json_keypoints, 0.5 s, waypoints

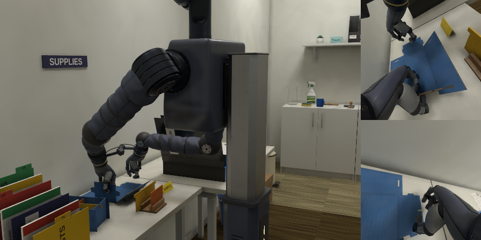R 552 -287 36, -4 4 -100, 88 -47 -5, 20, tips 17 22 107, 17 71 108, 6 43 74, -10 40 66, -22 39 60. L 516 -81 32, -18 23 -96, -30 91 28, 32, tips 16 -21 107, 20 -35 72, 6 -101 124, -13 -109 121, -21 -39 60. Base. Camera -498 1073 577, 49 -86 -15, -87 -50 -1
{"right": {"points": [556.3, -291.6, 156.0, 534.2, -277.8, 37.1, 569.8, -296.9, 35.1], "thumb": [16.8, 22.0, 106.5], "index": [17.1, 71.4, 107.5], "middle": [6.2, 43.4, 74.3], "ring": [-9.8, 40.5, 65.9], "little": [-21.5, 39.1, 59.8]}, "left": {"points": [538.0, -108.2, 146.8, 508.0, -57.2, 39.3, 523.8, -104.5, 24.9], "thumb": [16.4, -21.2, 106.9], "index": [19.9, -35.0, 71.7], "middle": [6.1, -101.1, 124.1], "ring": [-13.4, -109.5, 120.6], "little": [-21.0, -39.1, 59.7]}, "base": [0.0, 0.0, 0.000]}

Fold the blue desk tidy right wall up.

{"right": {"points": [561.5, -308.8, 148.7, 543.2, -287.4, 30.3, 569.7, -317.8, 27.6], "thumb": [16.7, 21.8, 106.5], "index": [17.1, 71.5, 107.6], "middle": [6.3, 43.4, 74.7], "ring": [-9.9, 40.5, 66.0], "little": [-21.3, 39.1, 60.0]}, "left": {"points": [538.1, -106.5, 126.4, 502.5, -48.7, 23.9, 518.1, -97.3, 5.4], "thumb": [16.7, -21.4, 106.1], "index": [19.9, -35.0, 71.8], "middle": [7.6, -105.5, 125.7], "ring": [-18.1, -116.4, 118.4], "little": [-21.3, -39.2, 59.9]}, "base": [0.1, 0.0, 0.000]}
